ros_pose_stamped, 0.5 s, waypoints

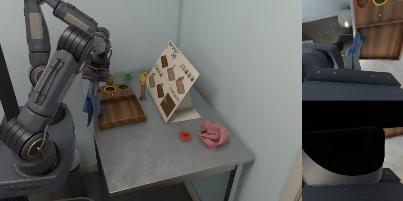R 267 158 207, -22 -4 -97, 97 -5 -22, 9. L 274 259 207, -23 -4 -97, 97 -6 -22, 2. Base. Camera 323 -946 900, 15 81 -56, 98 -17 2
right_pose: {position: {x: 0.2671, y: 0.1580, z: 0.2070}, orientation: {x: -0.720, y: -0.685, z: 0.096, w: 0.063}}
right_gripper: {position: 0.0094}
left_pose: {position: {x: 0.2742, y: 0.2592, z: 0.2075}, orientation: {x: -0.723, y: -0.681, z: 0.096, w: 0.064}}
left_gripper: {position: 0.0018}
base: {forward: 0.0000, left: 0.0000, turn_left: 0.000}

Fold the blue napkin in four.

right_pose: {position: {x: 0.2366, y: 0.1969, z: 0.1993}, orientation: {x: -0.654, y: -0.742, z: 0.112, w: 0.090}}
right_gripper: {position: 0.0061}
left_pose: {position: {x: 0.2265, y: 0.2993, z: 0.2005}, orientation: {x: -0.656, y: -0.741, z: 0.112, w: 0.091}}
left_gripper: {position: 0.0028}
base: {forward: 0.0001, left: 0.0000, turn_left: 0.000}
